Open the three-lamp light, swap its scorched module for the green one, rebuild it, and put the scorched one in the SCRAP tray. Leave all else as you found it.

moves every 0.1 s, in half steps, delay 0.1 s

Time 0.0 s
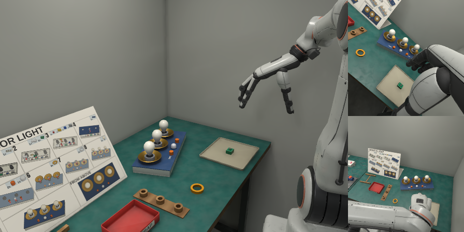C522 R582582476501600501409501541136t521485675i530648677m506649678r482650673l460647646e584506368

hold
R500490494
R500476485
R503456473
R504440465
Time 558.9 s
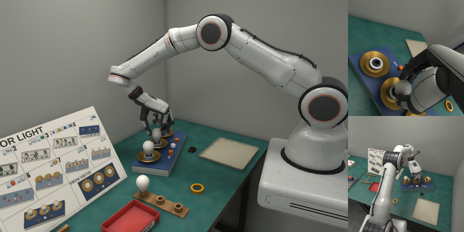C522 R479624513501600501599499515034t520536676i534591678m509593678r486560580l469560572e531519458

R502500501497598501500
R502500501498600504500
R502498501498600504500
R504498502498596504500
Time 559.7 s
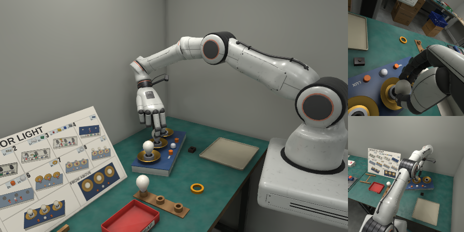C522 R479624513501600500530500405035t521536676i534591678m509593678r486561579l469560572e538530477

Rt501499500i500502500m500502500
R501498503499476502500t501498500i500502500m500502500
R501498503502438501500t501497500i500503500m500503500
R499500502502414501500t500493500i500510500m500508500r500500505l500499502
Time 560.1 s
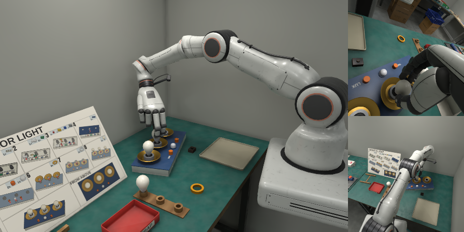C522 R479624513499600500540500408041t521534676i534594679m509597678r486560579l469560572e536531476

R498500499503404499500t500496500m500508499r500499505l501497508
R499502497501402498500t500499500i499506499m500505499r500498510l501498505
R499498497502400496500t500501500m500501500l501498507
R500498500503400497500m500499501r500499506l501499506
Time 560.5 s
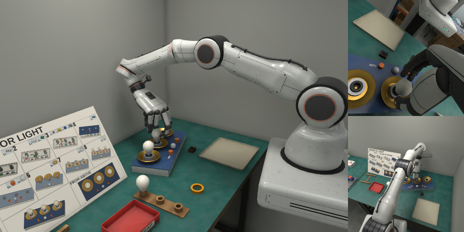C522 R479624514498600499587501450053t521529676i534603678m509604677r486558586l469557578e531532469

R499496497503398499500
R499496497503398499500m500499500r500500503
R501496498503400499500l500500501
R499496497503400499500
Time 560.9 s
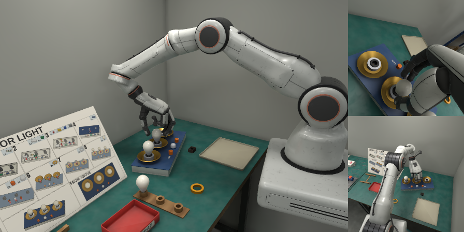C522 R478624514499600499597501524052t521530676i534603678m509604678r486557592l470556584e532516457

R499496497503400499500
R499496497502400501500
R501496498502400501500
R502496496502398501500
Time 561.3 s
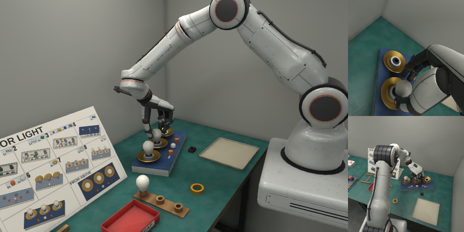C522 R478624514500600499554500584052t521530676i534603678m509603678r486557594l470556584e541499448

R502498496502400501500
R502498496501402503500t500504500i500497500m500495500
R502498496501402503500
R502496494499420502500t500504500i500497500m500495500
